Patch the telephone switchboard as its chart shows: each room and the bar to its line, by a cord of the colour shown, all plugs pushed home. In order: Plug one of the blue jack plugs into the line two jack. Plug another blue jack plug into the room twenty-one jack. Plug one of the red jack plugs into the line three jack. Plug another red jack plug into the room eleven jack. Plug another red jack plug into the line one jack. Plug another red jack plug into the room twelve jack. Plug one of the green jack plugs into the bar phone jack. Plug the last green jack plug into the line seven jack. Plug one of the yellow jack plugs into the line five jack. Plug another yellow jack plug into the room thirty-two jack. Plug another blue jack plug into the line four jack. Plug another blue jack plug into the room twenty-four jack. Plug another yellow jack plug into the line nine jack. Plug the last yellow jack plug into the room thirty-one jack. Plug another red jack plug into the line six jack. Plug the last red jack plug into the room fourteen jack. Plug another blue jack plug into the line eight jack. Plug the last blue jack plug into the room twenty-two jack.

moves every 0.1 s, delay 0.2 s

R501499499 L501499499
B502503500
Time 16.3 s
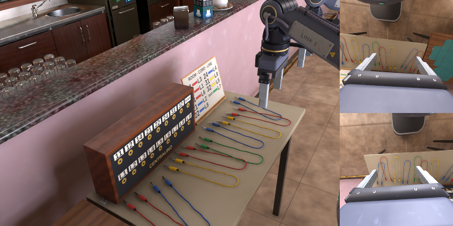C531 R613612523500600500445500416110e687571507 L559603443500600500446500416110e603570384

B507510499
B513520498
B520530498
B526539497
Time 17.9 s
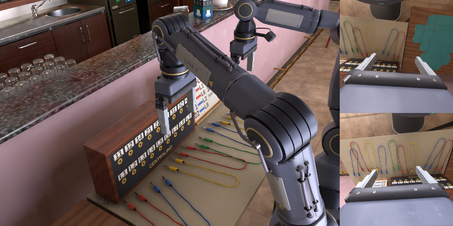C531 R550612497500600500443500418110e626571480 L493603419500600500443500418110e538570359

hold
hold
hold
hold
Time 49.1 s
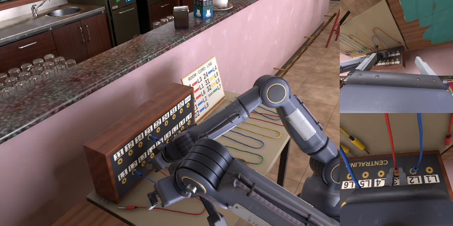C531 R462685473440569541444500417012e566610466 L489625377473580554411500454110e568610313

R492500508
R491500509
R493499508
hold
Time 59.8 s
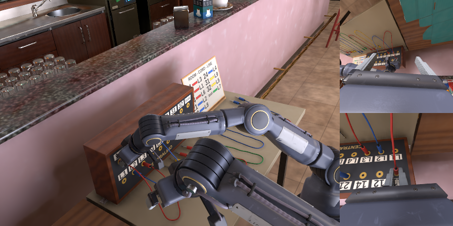C531 R444662453449578535443500418012e549625451 L489625377473580554411500454110e568610313

R498498503
R501498501502500503514
R502498500
hold
hold
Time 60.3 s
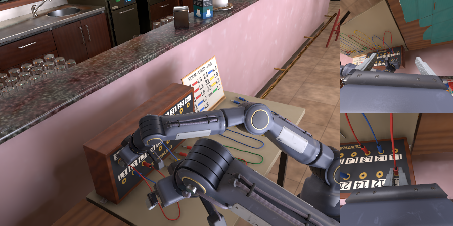C531 R444663453448578536443500418012e550624451 L489625377473580554411500454110e568610313

hold
R501499500500500500500
hold
hold
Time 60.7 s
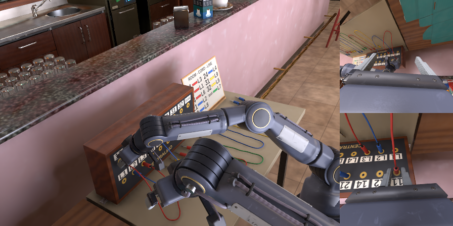C531 R444662453447577537443500418026e551623452 L489625377473580554411500454110e568610313

hold
R507491496
R514484491
R522479485
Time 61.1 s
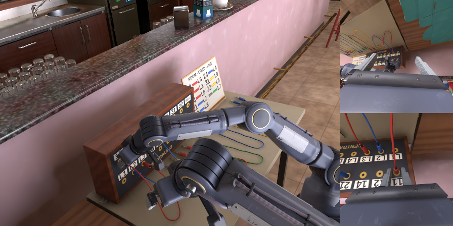C531 R444662453448577537443500418026e551624451 L489625377473580554411500454110e568610313

R529480485500500501500
R536486502501500502500
R540493524502500502500
R540497540502501502500
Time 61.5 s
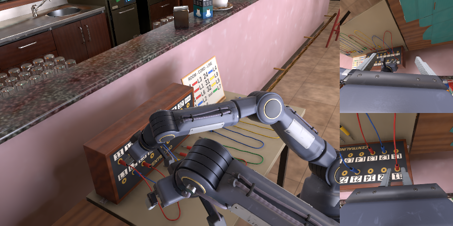C531 R454654448446576537443500418026e558616451 L489625377473580554411501454110e568610313

R537499543501501502500
R535500543502500502500e538484527
R534500544502500503500
R534502544502501503500
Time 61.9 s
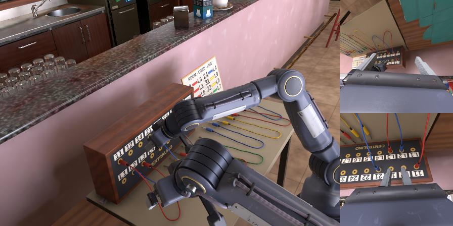C531 R467653462444573539442500418026e575604462 L489625377473580554411501454110e568610313

R533506543502501502500
R531515541502500502500
R528525540502500502500
R524535535501501503500
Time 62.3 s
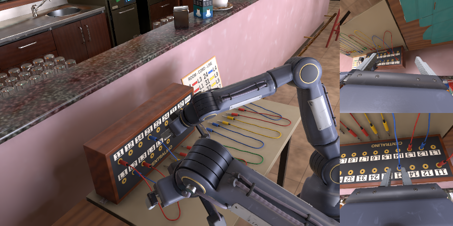C531 R482655483441569542442500418026e590599471 L489625377473580554411501454110e568610313

R519540530501501503500
R517544528502501502500
R516544526502500502500
R513544523502500502500
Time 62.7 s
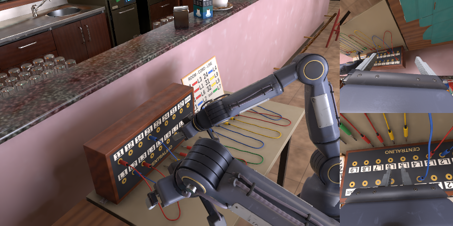C531 R490671497439566544442499419026e597598475 L489625377473580554411500454110e568610313

R510542520501500502500
R505536513
R501524507
R500512503
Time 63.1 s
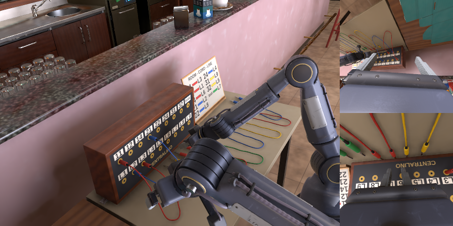C531 R495689507437564545442499419026e591600477 L489625377473580554411500454110e568610313

hold
hold
hold
hold
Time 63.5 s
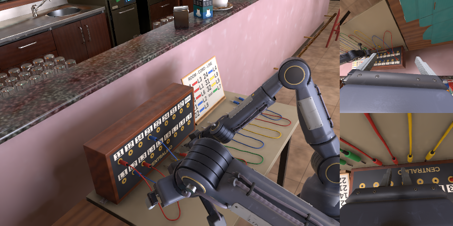C531 R494694508437563545442499419026e587602479 L489625377473580554411500454110e568610313

R502503499501496500500
R503508499501493500500
R504512500500492499500
R502512500499493499500
R501512500
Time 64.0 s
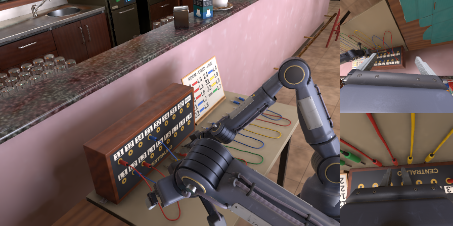C531 R495695508436563543445500417026e588603481 L489625377473580554411500454110e568610313

R501510500
R500506500
hold
hold
